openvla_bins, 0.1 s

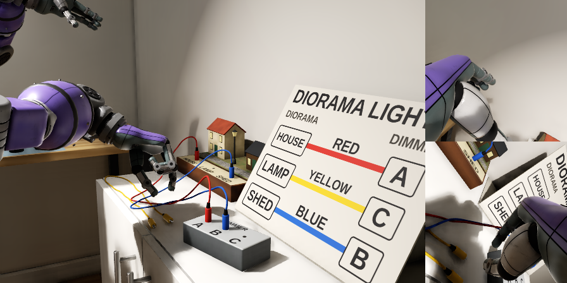R -100 90 894, 33 92 -19, 91 -25 34, 10, tips 16 29 124, 16 64 126, 6 43 74, -9 40 66. L -351 -334 1256, 78 62 -3, -30 33 -89, 96, tips 15 12 123, 21 -106 124, 4 -106 125, -13 -107 122. Base. Camera 1159, 0 -98 -22

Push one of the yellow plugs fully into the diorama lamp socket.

130 134 132 118 122 128 25 128 128 128 128 128 128 128 128 128 128 128 128 128 128 128 128 128 128 255 128 128 128 128 128 128 128 128 128 128 128 128 128 128 128
